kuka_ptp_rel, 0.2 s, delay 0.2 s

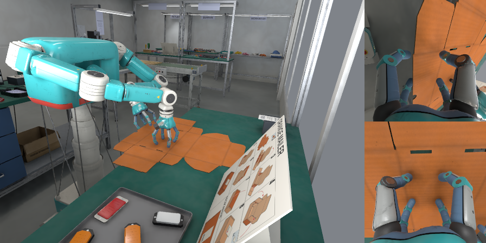R joints 79 12 -76 51 80 -79 -81, 539 -33 15, 0 0 -100, -70 72 0, 70, tips 0 -42 123, 42 0 123, 0 42 123, -41 0 123. L joints 48 32 -77 128 17 -100 -35, 363 101 13, 56 -1 -83, 52 78 34, 77, tips 0 45 123, 45 0 124, 0 -45 123, -45 0 123. Torso joints 414. Base. Camera 933 -836 475, -34 86 -37, 92 39 5

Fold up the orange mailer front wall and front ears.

R: GRIP(70.4)
L: PTP_REL {A1 2.81, A2 0.41, A3 5.53, A4 -2.06, A5 9.61, A6 -0.47, A7 -3.28}
L: GRIP(65.6)
L: SET_middle({middle_x 0.0, middle_y 1.1, middle_z -0.1})
